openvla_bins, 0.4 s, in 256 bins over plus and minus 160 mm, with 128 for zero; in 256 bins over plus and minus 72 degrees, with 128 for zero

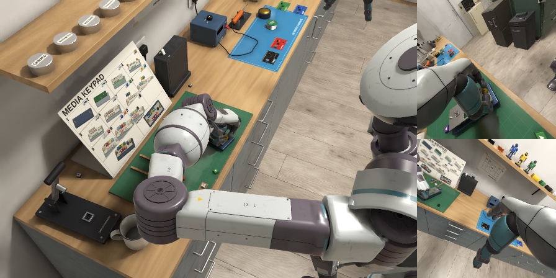R 480 -442 1279, -1 64 77, -86 -40 32, 119, tips 21 -14 152, 30 130 154, 6 130 155. L 62 0 1383, -1 66 75, -72 52 -47, 7, tips 25 -38 133, 26 -77 135, 9 -55 86. Camera 1097, 1 -64 -77

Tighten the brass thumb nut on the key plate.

128 128 128 128 128 128 255 128 128 128 128 128 128 128 128 128 126 129 128 129 102 97 16 128 128 128 128 128 128 128 128 129
